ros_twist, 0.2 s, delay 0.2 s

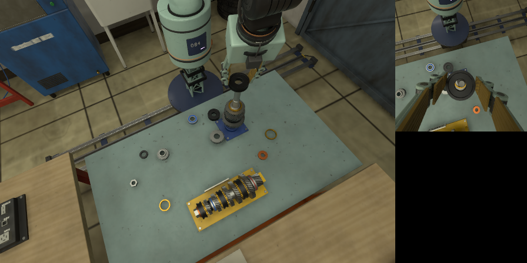R 649 -78 1100, -25 11 -96, 41 91 -1, 71. Camera 1006 -376 1618, -42 14 -90, 45 89 -7

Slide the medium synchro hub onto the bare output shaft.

twist: {linear: {x: 0.000, y: 0.001, z: 0.000}, angular: {x: 0.00, y: 0.00, z: 0.00}}
gripper: {position: 0.060}
